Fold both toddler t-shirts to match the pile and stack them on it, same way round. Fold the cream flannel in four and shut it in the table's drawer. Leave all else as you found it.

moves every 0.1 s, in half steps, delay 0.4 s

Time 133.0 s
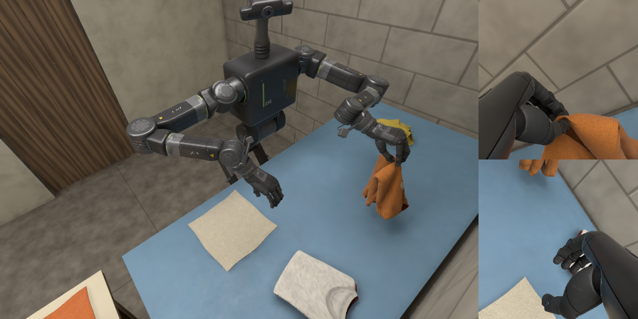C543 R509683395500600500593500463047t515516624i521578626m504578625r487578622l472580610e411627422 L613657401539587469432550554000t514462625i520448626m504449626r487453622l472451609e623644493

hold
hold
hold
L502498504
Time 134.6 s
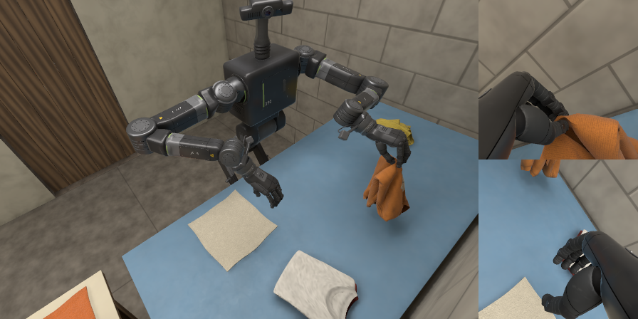C543 R509683395500600500593500463047t515516624i521578626m504578625r487578622l472580610e411627422 L613657401539587469431550553000t514462625i520448626m504449626r487453622l472451609e623645493

hold
hold
hold
hold
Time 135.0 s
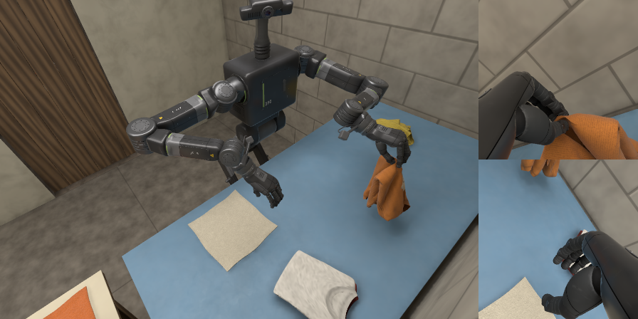C543 R509683395500600500593500463047t515516624i521578626m504578625r487578622l472580610e411627422 L613657401539587469431550553000t514462625i520448626m504449626r487453622l472451609e623644493

R508494500498496496500
R516490498498494490500
R522488495496490484500
R526488495495488480500
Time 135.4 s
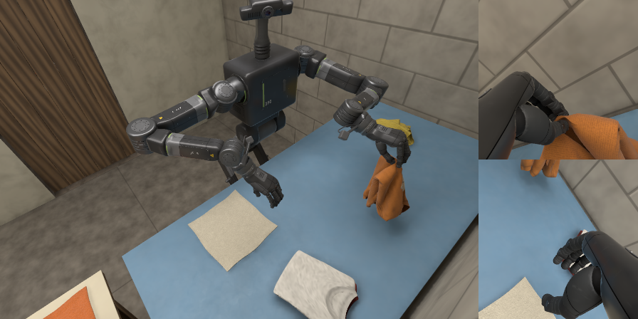C543 R509683395500600500593500463047t515516624i521578626m504578625r487578622l472580610e411627422 L613657401539587469431550553000t514462625i520448626m504449626r487453622l472451609e623644493

R530486493495486478500
R534484493495484476500
R536484491495484472500
R538484489495484472500
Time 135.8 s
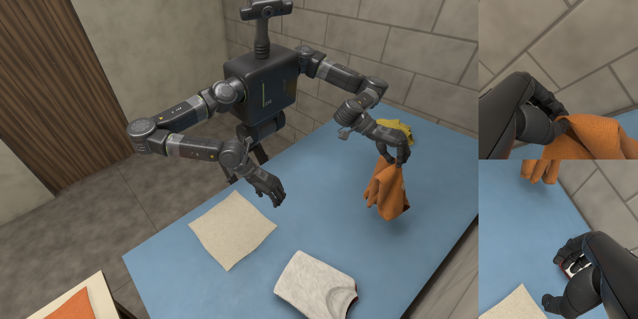C543 R512682394507600498594492467047t515516624i521578626m504578625r487578622l472580610e411627422 L613657401539587469431550553000t514462625i520448626m504449626r487453622l472451609e623644493

R538484489495484472500
R540482489495482472500
R538484489495484472500
R536484489495484474500
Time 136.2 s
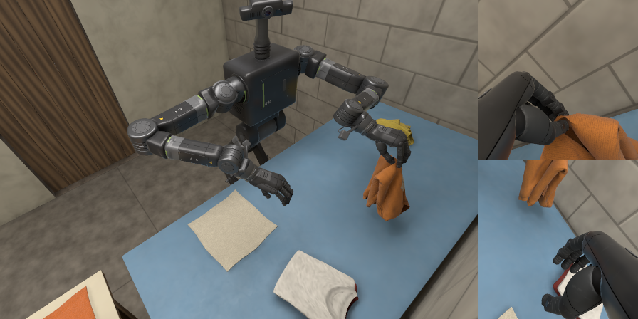C543 R519679392525597497594475478047t515516624i521578626m504578625r487578622l472580610e412629421 L613657401539587469431550553000t514462625i520448626m504449626r487453622l472451609e623644493

R532486491493486476500
R530486491493488476500
R524490495495490480500
R522490497498490484500
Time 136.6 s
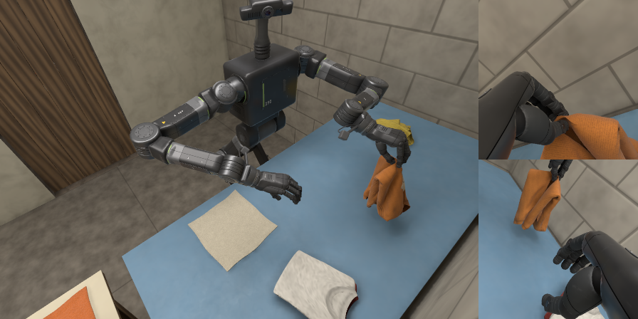C543 R528676389544590498589456491047t515516624i521578626m504578625r487578622l472580610e414632418 L613657401539587469431550553000t514462625i520448626m504449626r487453622l472451609e623645493

R512492500
hold
hold
hold
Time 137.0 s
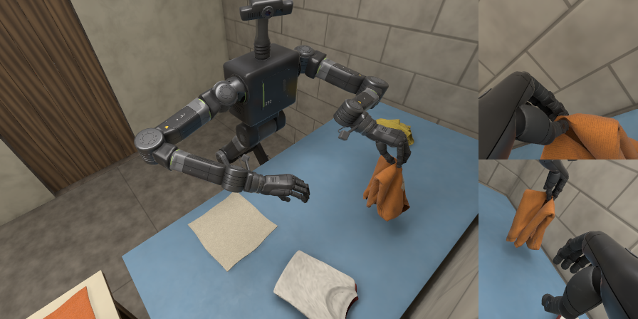C543 R533674387555583499583445499047t515516624i521578626m504578625r487578622l472580610e417636416 L613657401539587469431550553000t514462625i520448626m504449626r487453622l472451609e623645493

hold
R502498504
hold
R502496504
hold
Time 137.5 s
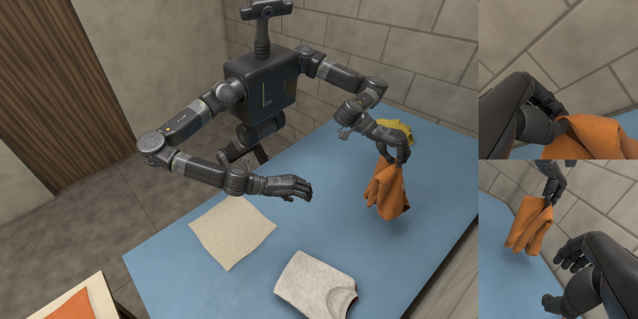C543 R534673387557582500582443500047t515516624i521578626m504578625r487578622l472580610e417637415 L613657401539587469431550553000t514462625i520448626m504449626r487453622l472451609e623644493

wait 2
L504508494498502498500
L508518484498502496500
L511526480498504496500
L509526480496504496500e496508498
L507530482496506494500e498508500
